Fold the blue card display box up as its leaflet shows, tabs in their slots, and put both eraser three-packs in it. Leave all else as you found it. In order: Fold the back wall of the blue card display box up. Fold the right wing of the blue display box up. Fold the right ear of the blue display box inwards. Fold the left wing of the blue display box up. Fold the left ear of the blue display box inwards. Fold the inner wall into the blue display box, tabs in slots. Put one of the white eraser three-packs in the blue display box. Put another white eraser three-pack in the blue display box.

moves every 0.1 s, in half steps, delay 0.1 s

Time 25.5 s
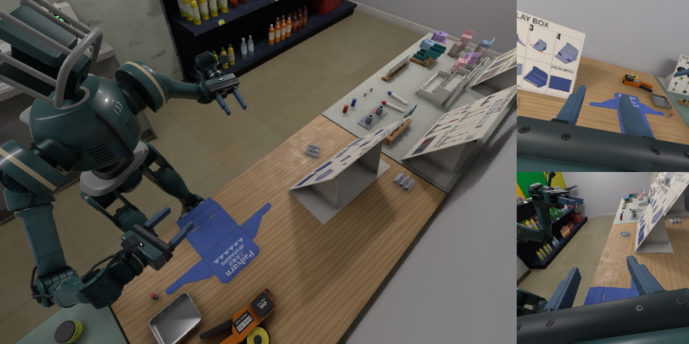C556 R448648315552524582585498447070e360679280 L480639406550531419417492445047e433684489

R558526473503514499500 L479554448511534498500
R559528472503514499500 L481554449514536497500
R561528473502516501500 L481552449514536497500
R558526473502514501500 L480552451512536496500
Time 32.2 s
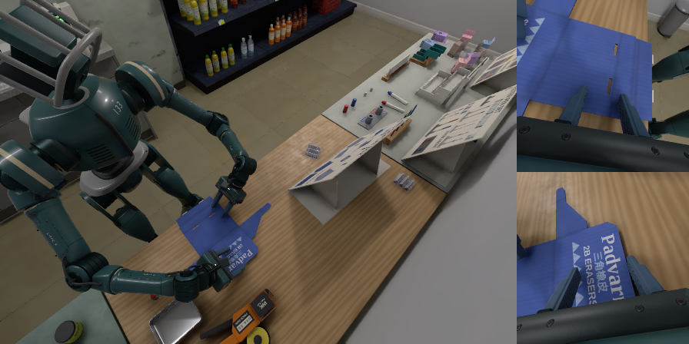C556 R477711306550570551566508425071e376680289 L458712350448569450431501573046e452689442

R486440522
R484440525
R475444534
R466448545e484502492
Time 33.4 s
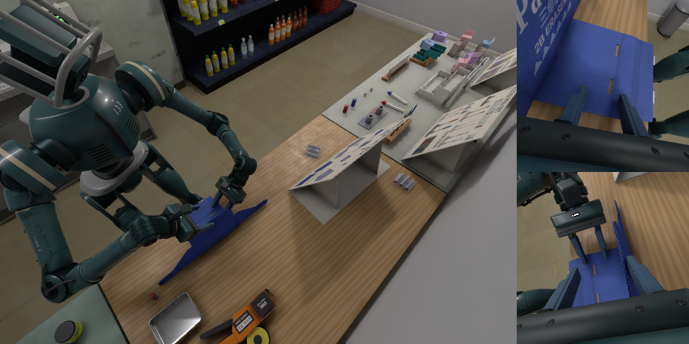C556 R452686335550570551565508425071e362681282 L458712350448569450431501573046e452689442

R468536539
R484526521502500501488
R497514505
R507504493502498501478e502504504
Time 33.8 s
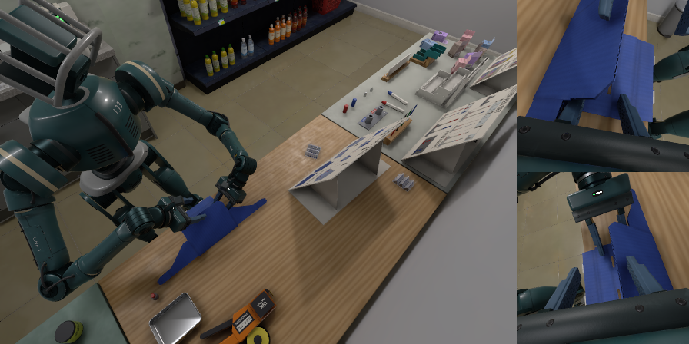C556 R444693344550570551565508425066e356686284 L458712350448569450431501573046e452689442

R524486475501498503500
R539470459501500503480
R549466446
R553472441500500500481
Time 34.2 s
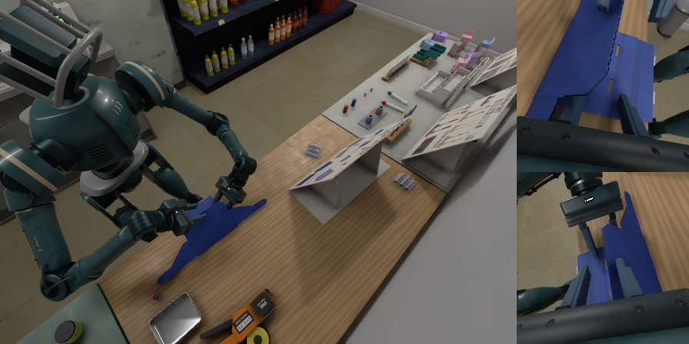C556 R449690339549570551566508425035e359684283 L458712350448569450431501573046e452689442

R554482442
R553490444500500500478 L501520503
R546496451 L501508503
R536500464 L497496508
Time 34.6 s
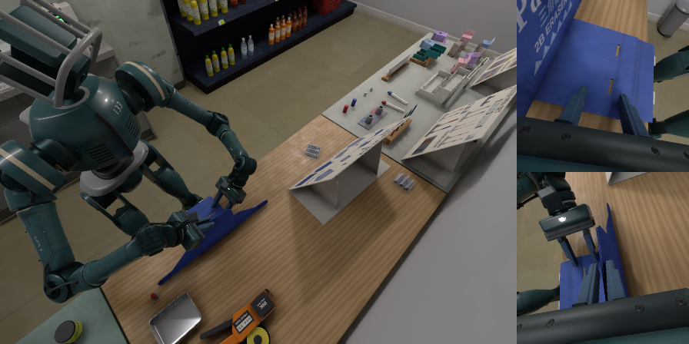C556 R460686326549570552566509425008e366679282 L458712350448570450431501573046e452689442

R514504507500498500500 L489494531503496499500
R497502546498496499514 L484496550
R490502544498496499500 L489512538500498500500
R492500516500498500523 L497524512500498500500
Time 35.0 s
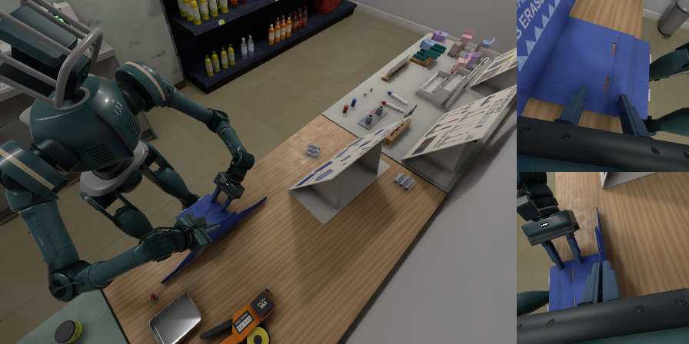C556 R464686326548570552567508426007e370678283 L456711356449571451430500572046e451689449

R490496475 L500522500
R486492441
R482490419
R474496411499500502470e465490477
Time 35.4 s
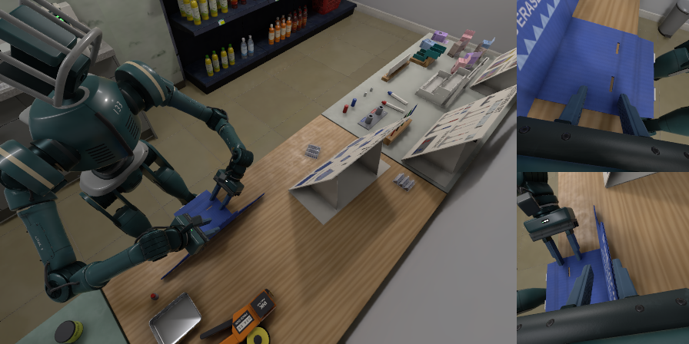C556 R461684323548570552568508427030e367677281 L456712358450570449430501571046e451690451

R468522417490502505500
R462552427482502510500 L500522500
R461566432478502512500
R461570436477502514500
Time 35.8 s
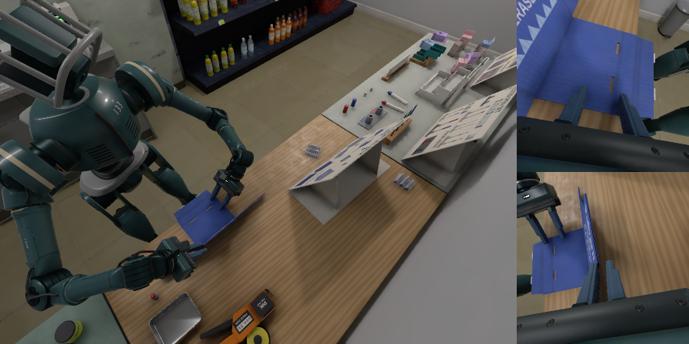C556 R453689305546575547567505426007e358675277 L456712358450570449430501571046e451690451

R461570458482502510500
R463568480488502507500
R467564503
R473556516
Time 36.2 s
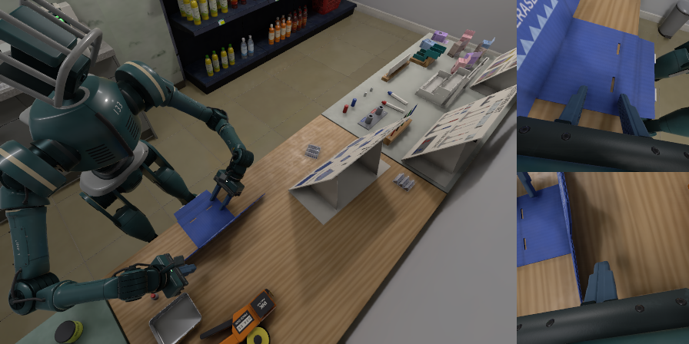C556 R444704295541584535565500424000e349675275 L456712357450569449429501571046e451690451

R484534513
hold
R502502501
hold
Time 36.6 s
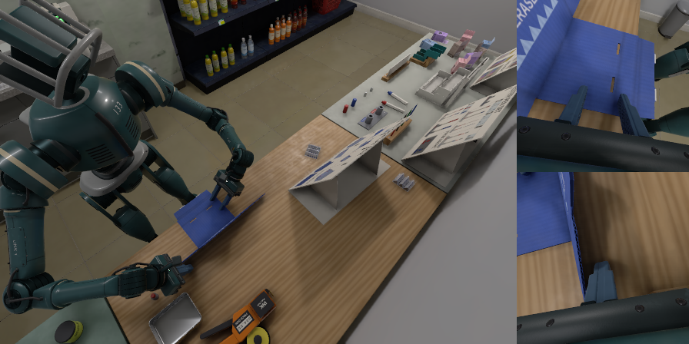C556 R440711298540585535565500424000e344678276 L456712357450569449429501571046e451690451

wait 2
R474496519495494497500
R449490538491486492500
R452482552488482490500
R467476562486480488500
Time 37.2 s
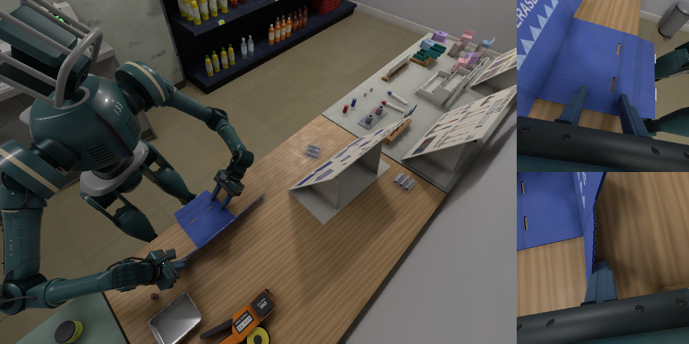C556 R435710302541585533569495428000e339676275 L456712357450569449429501571046e451690451

R486474569486480488500
R502478573487478487500 L498522503
R522482572485476486500
R536490566484476487500
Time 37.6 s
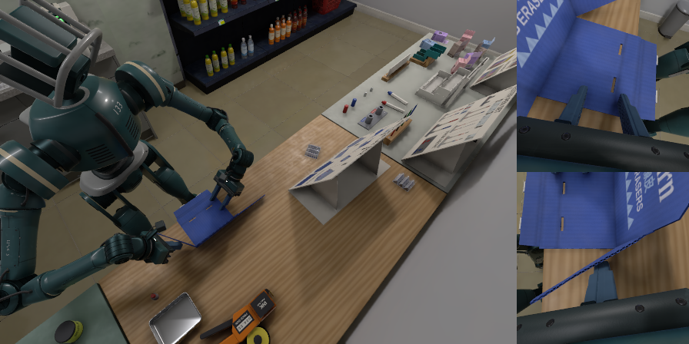C556 R431705317545584530578480440000e338677275 L456712357450569449429501571046e451690451

R552498556484478487500
R564504544485478486500
R574512529485478486500
R576518516485478486500
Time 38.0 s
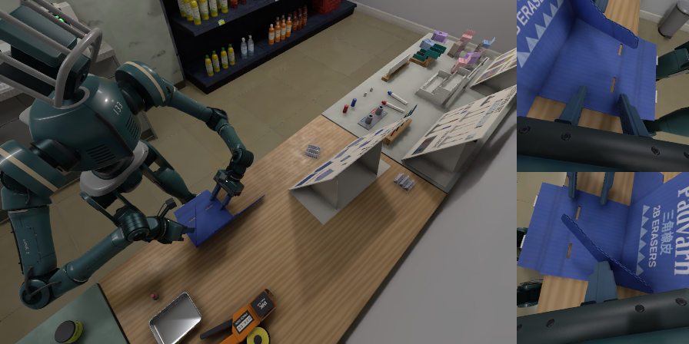C556 R442704329548583528584466458000e353681279 L456712358450570449429501571046e451690451

R565518502491486492500
R550518492496494495500
R529510493
R502502497499500502500
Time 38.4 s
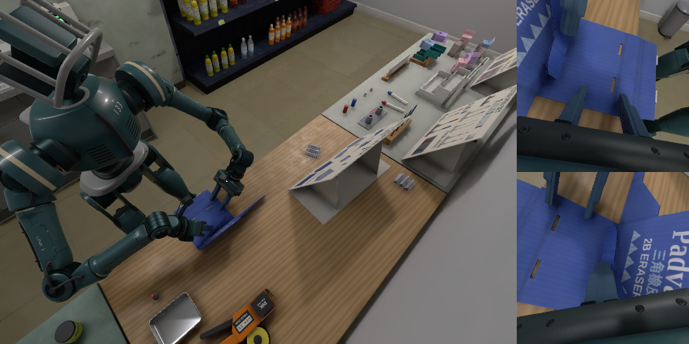C556 R456707331550582528586457471000e363682283 L456712358450569449429501571046e451690451

R465488499498492511500e493492493
R433474497497484519500
R428474489496480524500
R438484478496480528500
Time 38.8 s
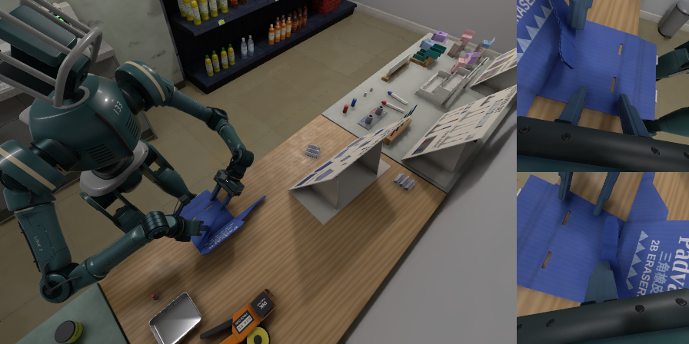C556 R449705330543586529590463477000e361680281 L456712358450569449429501571046e450690451

R448492471496478528500
R454494465496478528500
R465490470496478528500
R474482481496478528500
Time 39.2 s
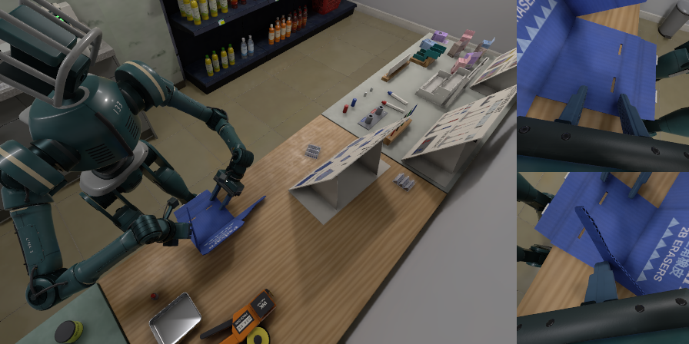C556 R436702325520593532598482493000e361674277 L456712358450569449429501571046e450690451

R483474493494478527500e546466499
R490466505494478527540e554458502
R493466514496480528500e556454506
R492468523496480528500e558448509
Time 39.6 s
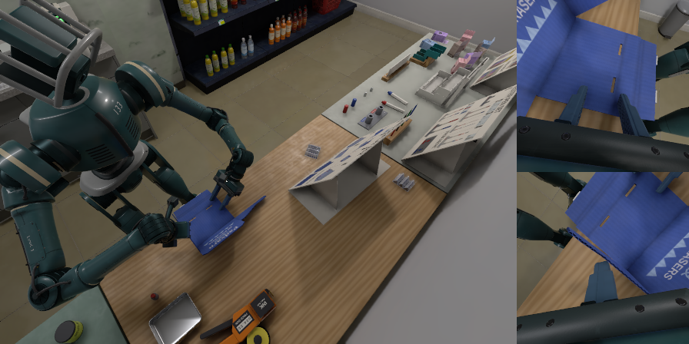C556 R432696323495595530599502510001e370667276 L456712358450569449429501571046e451690451

R491472532495478526500e557454516
R490478537495480523500e553462521
R494488524497488515500e533476515
Re510496507
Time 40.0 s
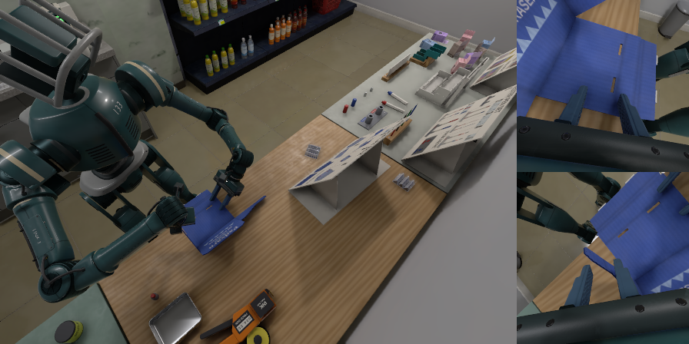C556 R429689330472593524594522525037e382657280 L456712358450569449429501571046e451690451

hold
hold
hold
hold
R503502499
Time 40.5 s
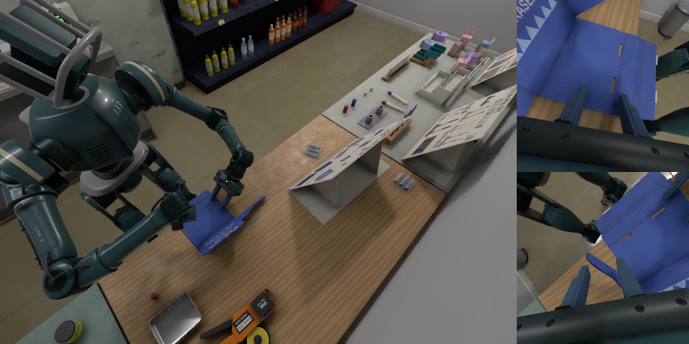C556 R429689331470592523593524527040e383656280 L456712358450569449429501571046e450690451

hold
R503502502
R502502501
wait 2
R485518505510502511500e488502492
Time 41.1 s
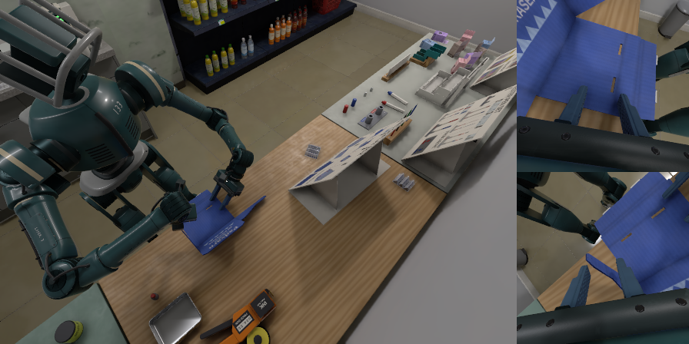C556 R429689331470592523593524527040e384656280 L456712358450569449429501571046e450690451

R471532507518506519469e480506487
R481524507515506514500e485502490
R498508503e498492496
R507502504498506503500e507484500
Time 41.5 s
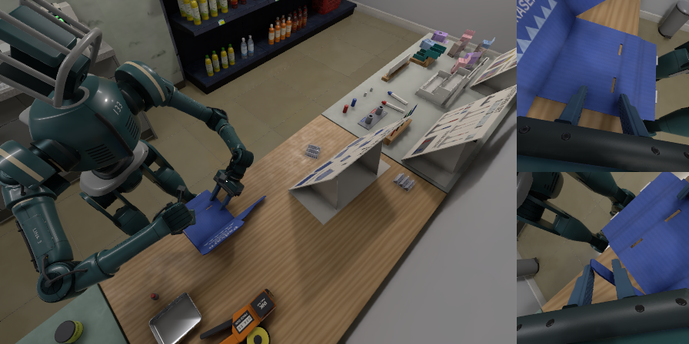C556 R425693333462587533592530526023e381657279 L456712357450570449429501571046e451690451

R508502505493512507500e511484502
R507504500491518511497e510476499
R505506492488524514500e505474496
R499506483487528516503e499482494
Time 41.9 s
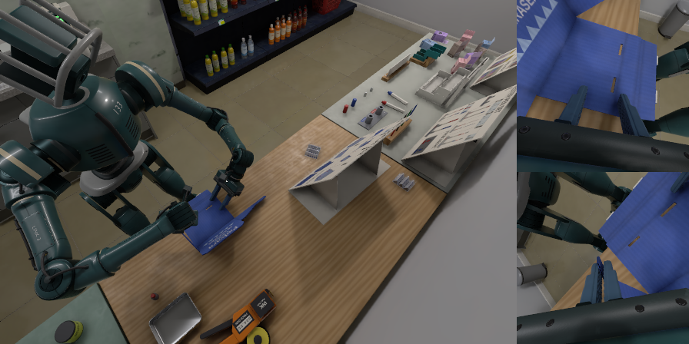C556 R426694333461586532592537514005e383653279 L456712358449569449429501571046e451690451

R494508477487528516500
R491512470486528515500
R490516465485530516500
R492518461485530516500
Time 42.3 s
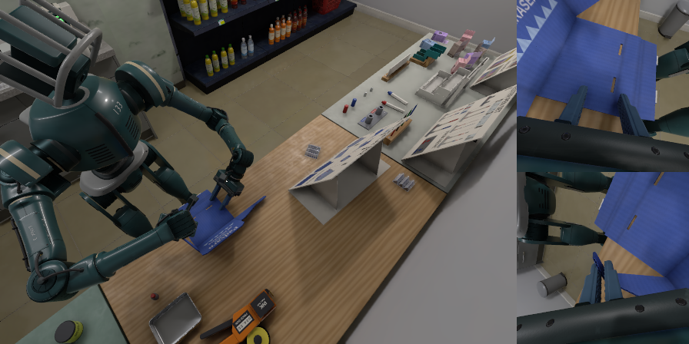C556 R425696328458585532587548490007e381650277 L456712358450569449429501571046e451690451

R495518463486528517500
R499518468486528517500
R503518471485528516500
R505514477486528515500
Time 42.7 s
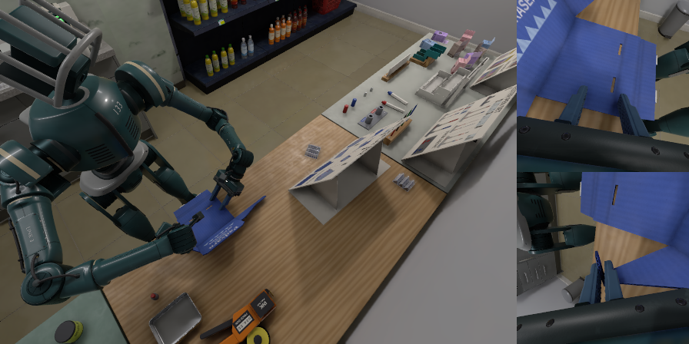C556 R423699320454582533575556466007e379651276 L456712358450569449429501571046e451690451

R508508491488524511500
R511494519493514507500
R517482547
R529480565501498498500
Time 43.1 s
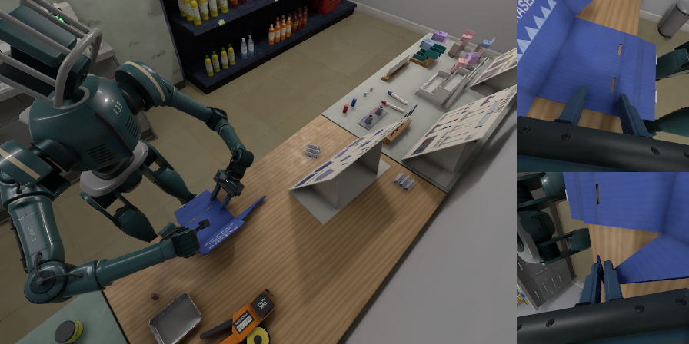C556 R425699321452581534565559452007e380650276 L456712357450569449429501571046e451690451

R542482571502494497513
R549488563503492495500
R550490547503492495500 L498516503506500499460
R538474511e531466522 L492486505506500499460
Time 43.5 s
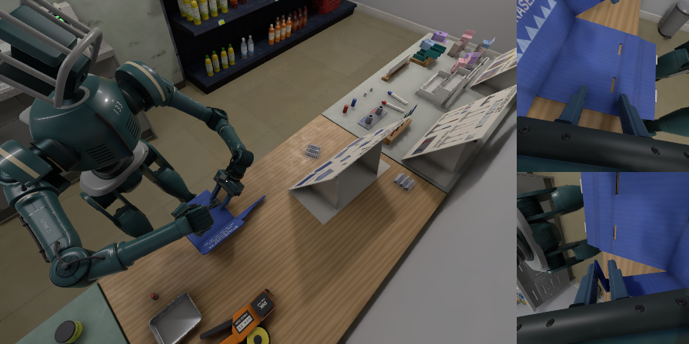C556 R434696336453582533569558456020e391650284 L456712358450570449429501571046e451690451

R526454474503502499520e510448499 L491456506503500499460
R526456460510512492500 L519450493501494498465
R532472461516522487500 L550470485501490498500
R536482464519528486500 L565484481500488500500
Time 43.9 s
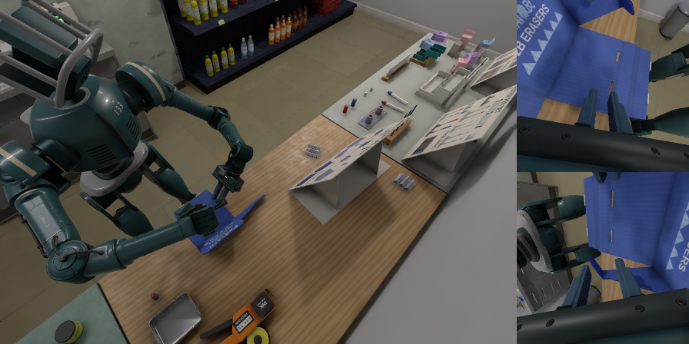C556 R441687331458582540569557455040e393643286 L458705357452571449427500569012e453688451

R537484465519528486500 L566486479500486500500
R536482464520528484500 L566484479500486500500
R536482464520528484500 L567486482500486500500
R536482464519528486500 L567486482500486500500
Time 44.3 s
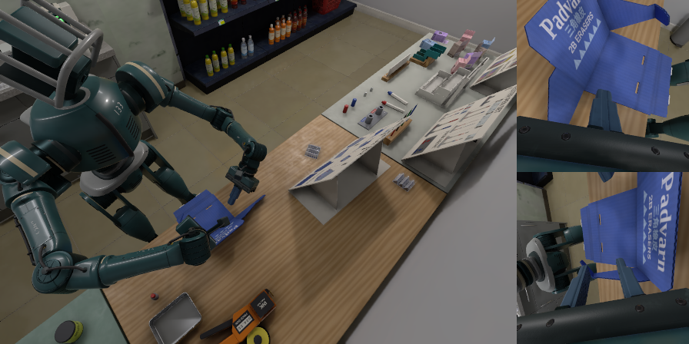C556 R449683323478578559565556449040e387644280 L473701353456571444421500561000e457683445

R537484465519528486500 L567486482499486497500
R537492465520530484500 L565486481499486497500e513478465
R534500467520530484500 L565490478500486500500
R531508468520528484500 L561504476500488500500
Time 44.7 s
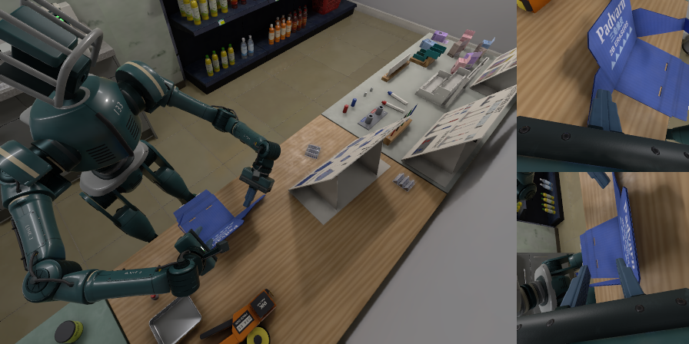C556 R457680315501569572560557444040e382646277 L488698349463571440415500553000e461678438

R531516470519528486500 L555522474501490498500
R530520472519528486500 L543538471
R526520474517526485500 L529546471
R516512482511516490500 L514532483
